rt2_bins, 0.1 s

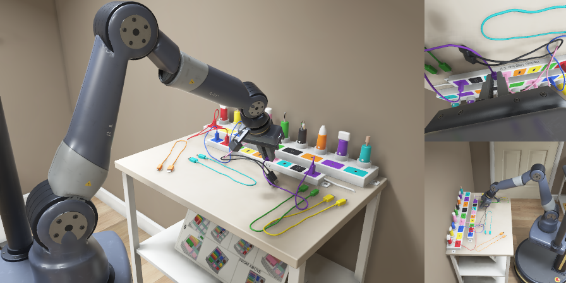R 592 183 64, 43 31 -85, -59 81 0, 11. Base. Camera 151 -653 481, 29 88 -37, 95 -31 0

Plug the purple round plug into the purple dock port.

0 128 129 132 123 133 116 255 128 128 128
